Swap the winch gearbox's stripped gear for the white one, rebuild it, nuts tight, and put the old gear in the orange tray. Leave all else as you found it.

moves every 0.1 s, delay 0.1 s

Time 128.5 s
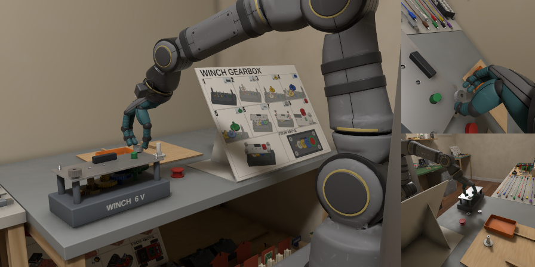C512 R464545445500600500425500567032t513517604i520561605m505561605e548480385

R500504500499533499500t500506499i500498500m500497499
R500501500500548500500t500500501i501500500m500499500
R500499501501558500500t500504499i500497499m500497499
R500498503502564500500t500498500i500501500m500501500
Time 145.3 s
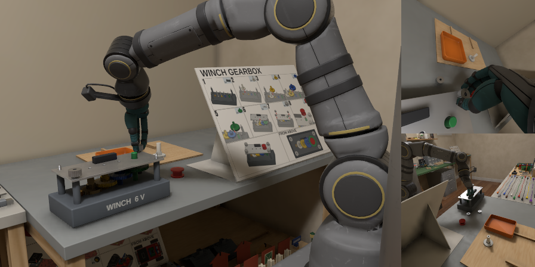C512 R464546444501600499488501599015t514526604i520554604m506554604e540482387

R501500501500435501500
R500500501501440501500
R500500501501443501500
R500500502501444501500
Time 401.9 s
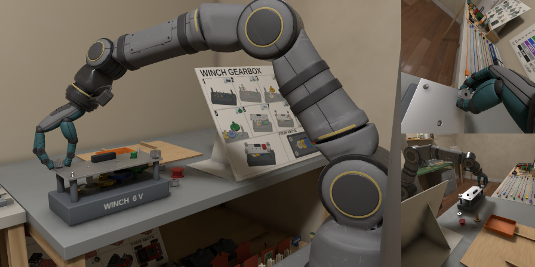C512 R431547416502600500401502485015t512525604i520552605m505552605e527488393

R500499500501568501500t502510497i499493498m500495498
R500498501501570501500t503512496i498491497m500493497e482506460
R500498502502573501500t504513496m500492497
R501498504503576500500t504514496
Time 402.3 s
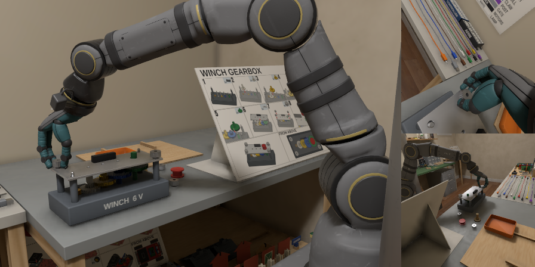C512 R431547416501600498418502557015t511526604i522553605m505555605e528486381

R501498503503574500500m499490496
R501498502503563500500
R501498501502541500500t500510497i499496499m500495498
R501498501501501500500t500503499i500499500m501500500
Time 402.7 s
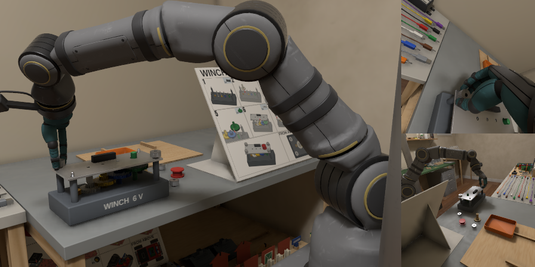C512 R431547416500600499490501599015t514524604i520551605m505552605e512497371

R501498501500465500500t499500500i500501500m501502500
R502499500500439500500t500499500i500502500m500502500
R502499500500428500500i500503500m500503500
R501500499500426501500t499499499i500503500m500503500
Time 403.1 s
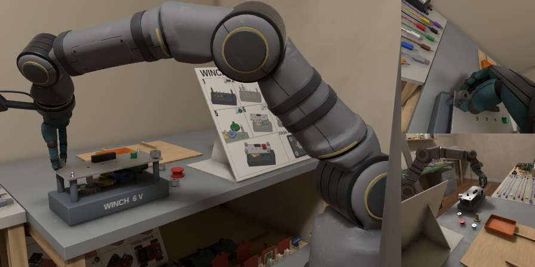C512 R431547417501600499468501595019t515522605i520552605m506554605e518492373

R501499499500428501500t499498499i500504500m500504500
R500498500500429501500
R500498501501430502500t499497500i500501500
R499497502500428503500
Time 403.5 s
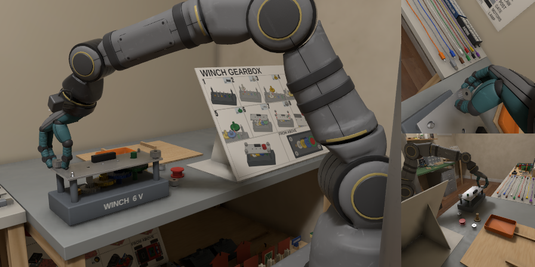C512 R432547416503600499407503536025t514520604i520557605m506558605e529486386

R499497501499426503500t499500500i500501500m500499500
R499497501498424503500t499504500m500496500
R499497501498424503500
R501498500498441502500t500503501m500501500
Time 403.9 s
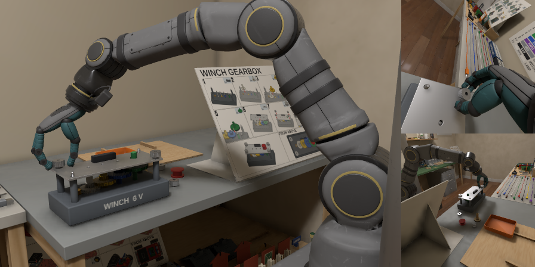C512 R431547416502600501409502458024t513521604i521558605m505557605e522493400

R502498502499465502500t500498500i499501500m500501500
R501499502499485501500t500504499i499498500m500498499
R501499501t501510497i499494499m500493498
Rt501515496i499492498m500491497
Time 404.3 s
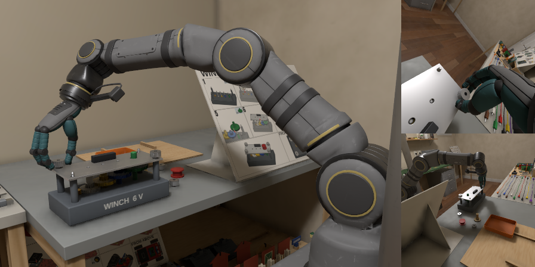C512 R432546417500600501433501425023t513522604i520558605m505557605e518500405

Rt500496501i500499501m500502501
R500499500500504500500t500501500i500500501m499500500
R500499499500515500500t500508498i500497499m499497499
R500499499500530500500t501514496i499494498m500493498
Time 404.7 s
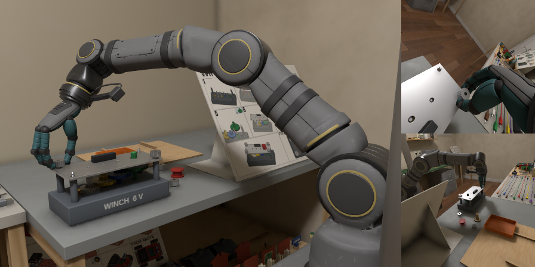C512 R431546417500600500434500425019t513524604i520556606m505555605e517500405

R500499498500548500500t501512496i499495498m500495498
R500499499500562500500
R500499499500570501500t503513496
R500499500500572501500
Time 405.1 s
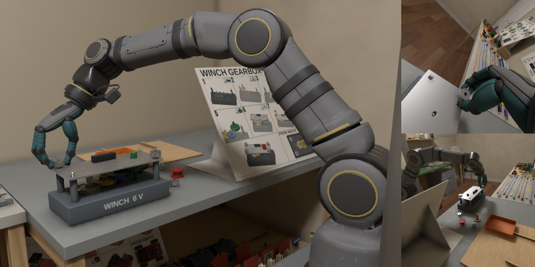C512 R431547416502600500405502469016t511525603i519554604m505553604e527489394

R500499499501570501500
R500499499501569501500t504514496i500495499m500495499
R499499499501570502500e486504459
R499499500502573502500
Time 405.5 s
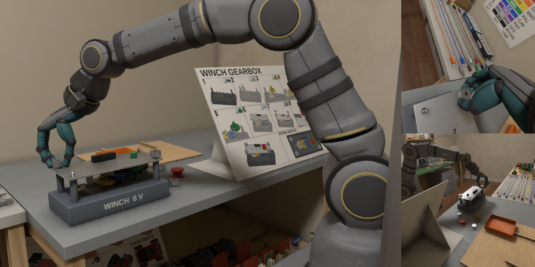C512 R432547416502600499410503544015t512527603i520555605m505554604e528485382

R498498500502575501500
R498498501503575501500
R498498501503566500500
R499499500503551500500t503511497
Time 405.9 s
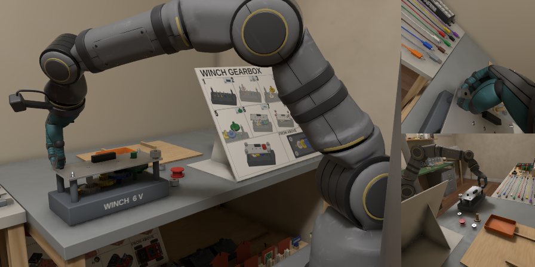C512 R432547416501600498469502595015t512526604i520554605m505553605e516494372

R499499501502514500500t501505499i500499500m500498500
R499499501501475500500t501500500i500501500m500501500
R500499501500445500500t501499500i500502500m500501500
R500499500500431500500t501499500i500503500m500502500
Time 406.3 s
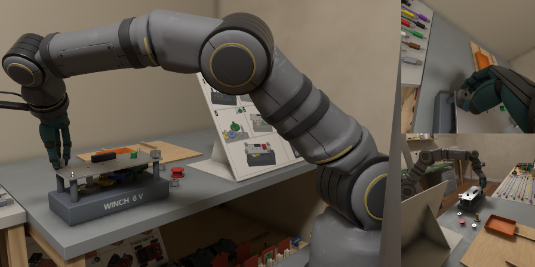C512 R431546416501600500482500598018t512524604i520554605m505554605e517493372

R501500500500427501500t500499499i500503500m500503499
R501499500500428501500i500501500
R501498501500429501500m500501500
R501497502500431502500t500499500
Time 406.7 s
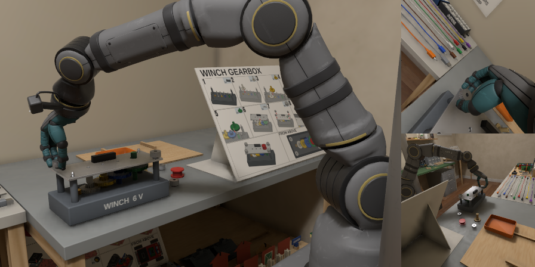C512 R431547416502600499423502564021t512523603i520557605m505557604e526486379

R500497502500430502500m500501500
R499497502499427502500i500501500m500501500
R499497502498425502500t500502501i500497500m501496500
R499497502498423502500m501496500
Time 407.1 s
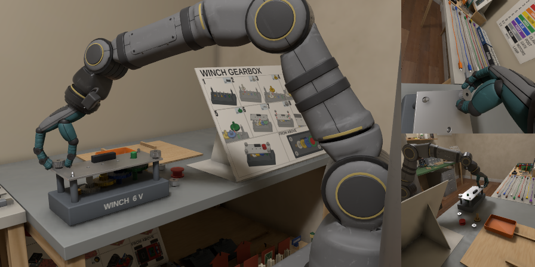C512 R432547416503600501400503493023t512522603i520557605m505558605e528487391

R500498502497442502500t500500501m500496501
R501499502498475502500t500498500i500497500m500496500
R501499501498513501500i500497501m500496501
R501499501499544500500i500497501m500495500
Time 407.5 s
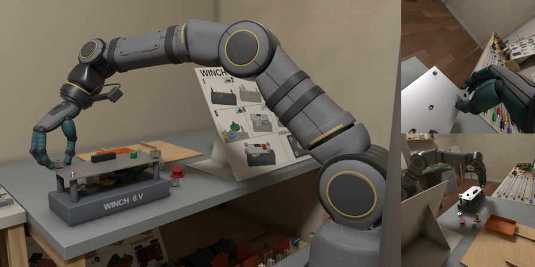C512 R431547416500600500425501434020t512521605i520553605m505552605e521496402

R502499501500562500500i500495500m500500499
R502500501500571500500i500494500m500501499
R502499501501572501500t500503500i499498499m500497499
R502499502501570501500t501509498i499496498m499493498
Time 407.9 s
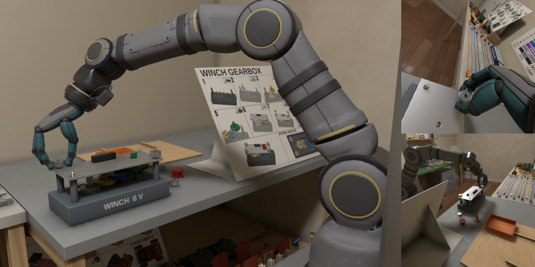C512 R431547416502600500402502482019t512520604i521550606m506553605e527488394

R501499502501569501500t501514497i498493497m499489497
R501499502501570501500t501515496i498492497m499488496e484505460
R502499502501573501500t501513496i498491497
R502498502502576501500m499487495
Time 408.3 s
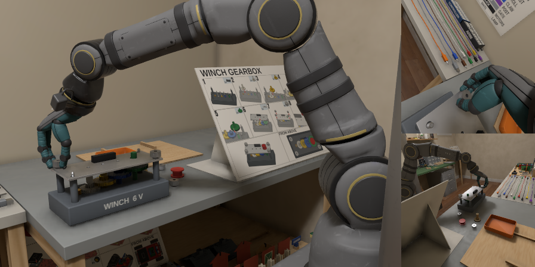C512 R431547416502600498417502555014t513525604i520550605m505553606e528486381

R502498502503575500500
R502498501503565500500
R503499500502546500500t500509498i499495498m500490496
R504499500501507500500t501503499i500501500m500496498
